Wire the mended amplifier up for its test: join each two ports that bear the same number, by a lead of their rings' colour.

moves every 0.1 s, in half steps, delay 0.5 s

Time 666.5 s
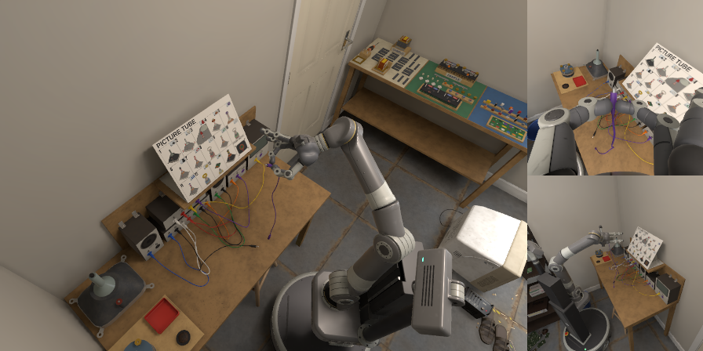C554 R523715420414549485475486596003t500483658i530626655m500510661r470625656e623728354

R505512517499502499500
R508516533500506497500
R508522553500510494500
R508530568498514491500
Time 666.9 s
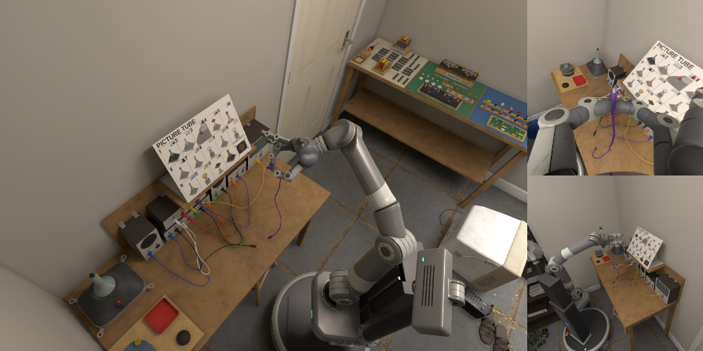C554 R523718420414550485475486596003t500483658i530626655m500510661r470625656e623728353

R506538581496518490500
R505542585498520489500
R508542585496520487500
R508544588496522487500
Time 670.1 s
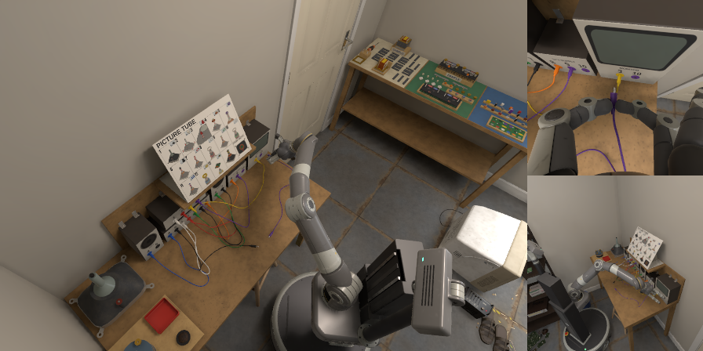C554 R535830526445578529555508583003t500483658i530626655m500510661r470625656e556769409

R488518514500504500500
hold
R499500501
hold
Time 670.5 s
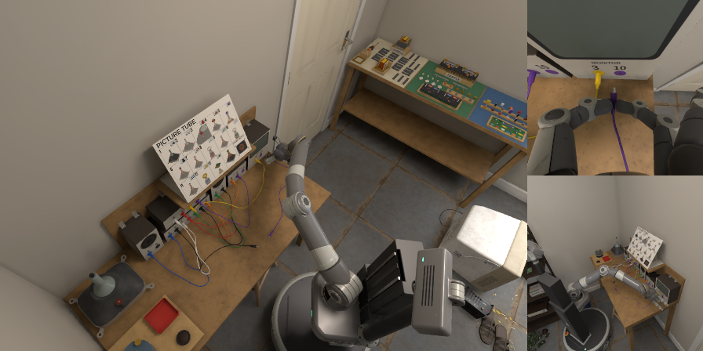C554 R534848538449581531564511576003t500483658i530626655m500510661r470625656e556783419

R499498499
hold
hold
hold
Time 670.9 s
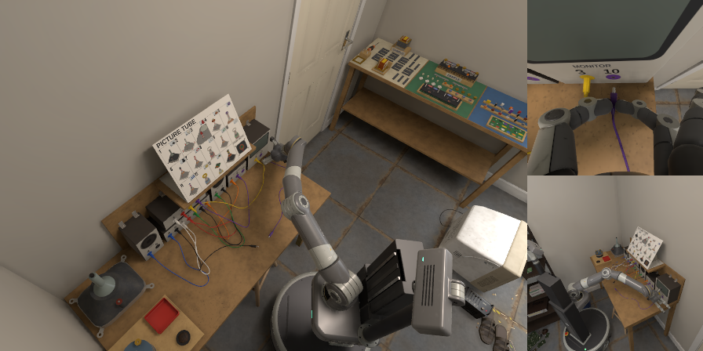C554 R532855542451581532566511574003t500483658i530626655m500510661r470625656e556789422

R493502504501496501500
R488504508501494501500
R490506509500496500500
R491504508
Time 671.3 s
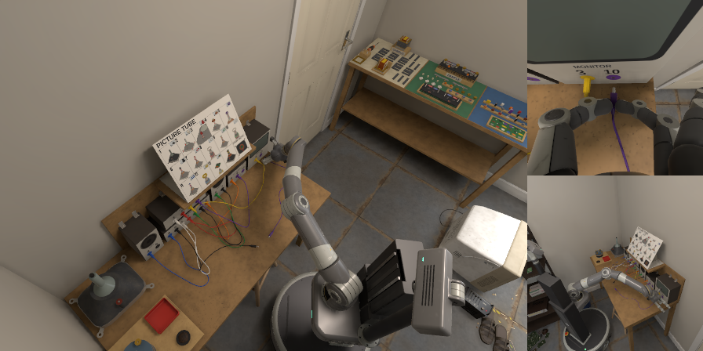C554 R532854542451581532566511574003t500483658i530626655m500510661r470625656e556789422

R491502505
R493502504
R494500505
R496500504
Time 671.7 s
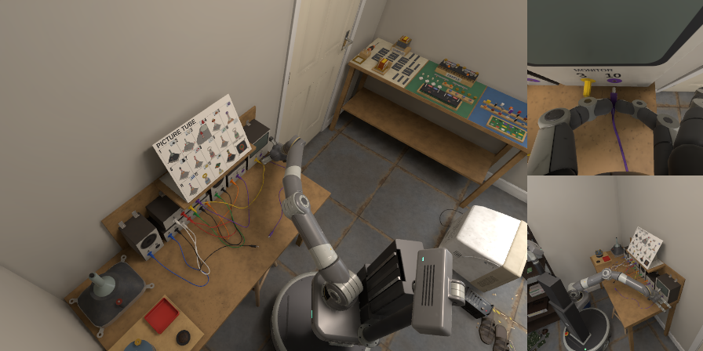C554 R530855543450581531564511576003t500483658i530626655m500510661r470625656e557790423

R496500504
R496498504
hold
R496500501
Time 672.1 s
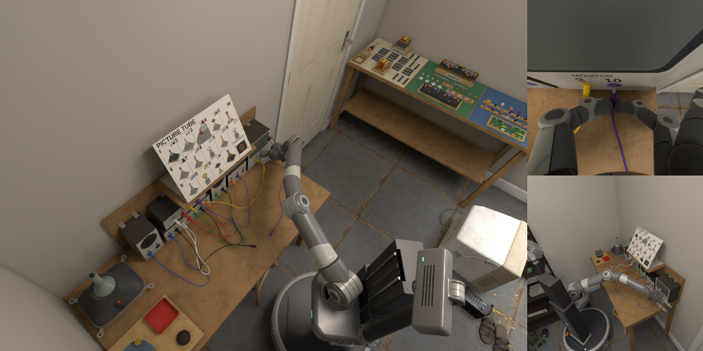C554 R528856544450581531564510576003t500483658i530626655m500510661r470625656e558792424

hold
hold
R497498500
R496496501
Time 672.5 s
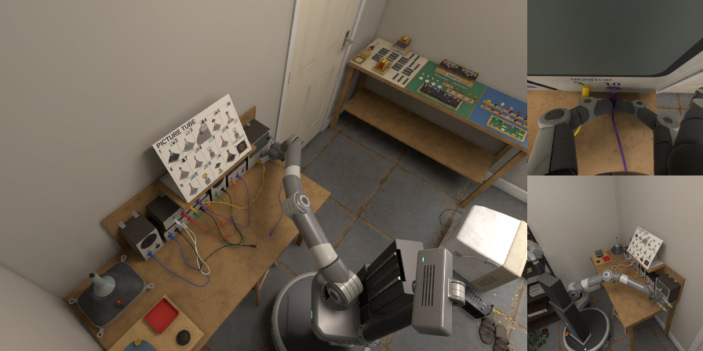C554 R528855545450581531564510576003t500483658i530626655m500510661r470625656e558793425

R497496503
R497494503
hold
R494494503
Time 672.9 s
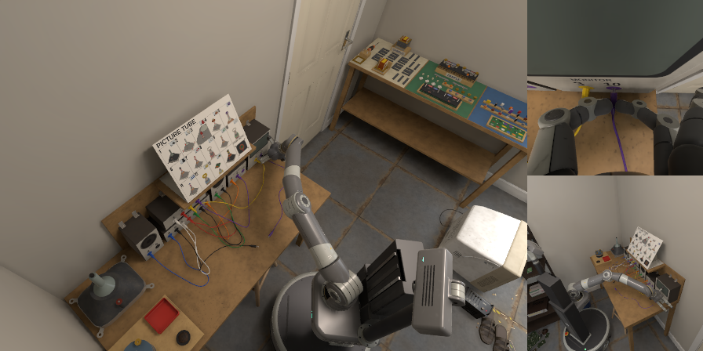C554 R528856545450581531564510576003t500483658i530626655m500510661r470625656e558793425

hold
hold
hold
R491498502
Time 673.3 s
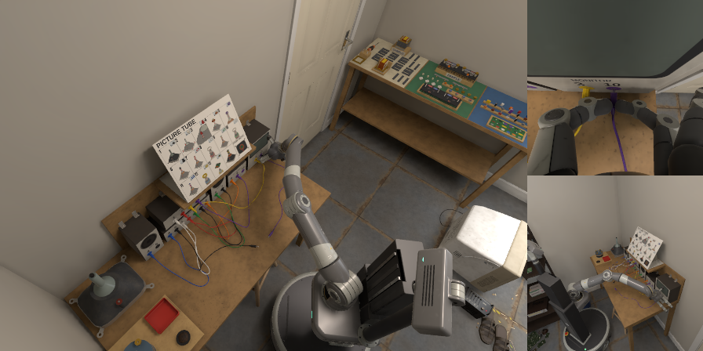C554 R528855545450581531564510576003t500483658i530626655m500510661r470625656e558793425

R489498502
R487498504
R486498502
hold
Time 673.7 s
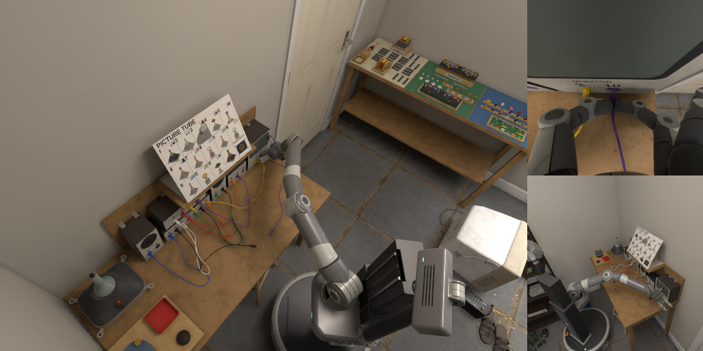C554 R527855545450581531564510576004t500483658i530626655m500510661r470625656e559793425

hold
R486498502
hold
R486498502
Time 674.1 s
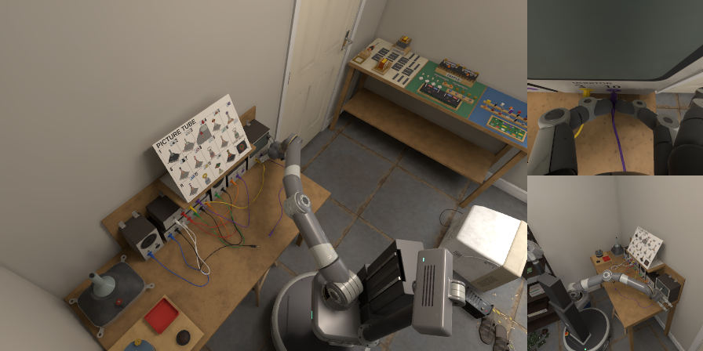C554 R527854545450581531564510576004t500483658i530626655m500510661r470625656e559793426

hold
hold
hold
R494500500t500512493m500481488
R497500500t500499500m500499500
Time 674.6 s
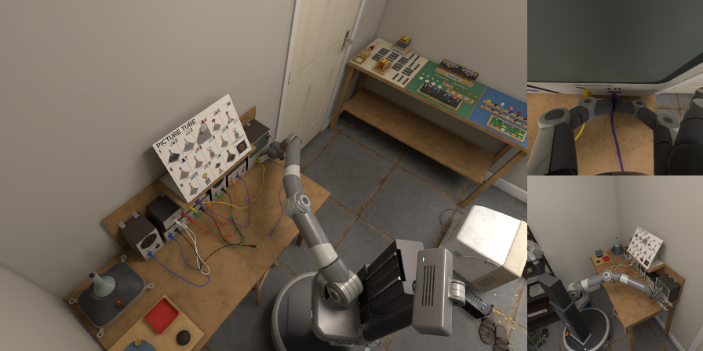C554 R526854546450581531564510576004t500483658i530626655m500510661r470625656e559793426

R500500500t500498500m500501500
R500500500t500497500m500503500
Rt500496500m500505500
R501498499t500492500m500510500
R504490496504500502500t500495500i500499501
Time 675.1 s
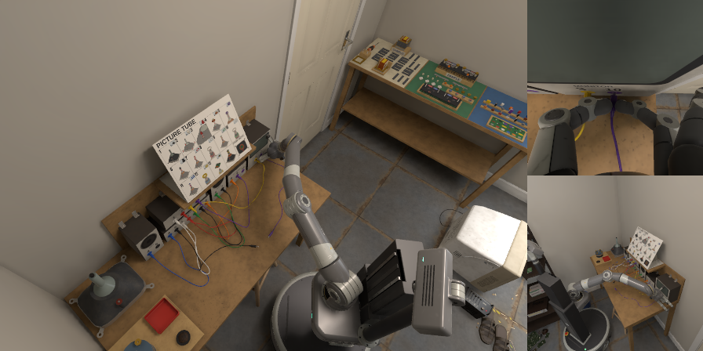C554 R526854546450581531564510576003t500483659i530626655m500510661r470625656e559793426

R509480492510500502500t500498499
R515468484514500501500
R519460480517500501500i500499501e472452455
R519464482514500501500r500499501
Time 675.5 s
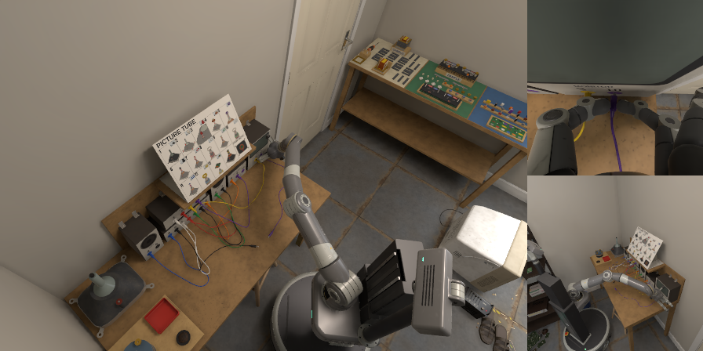C554 R526854546450581531564511576010t500480659i530626655m500513661r470625656e559793426

R513478488511502500500
R507490496
R500496497
hold
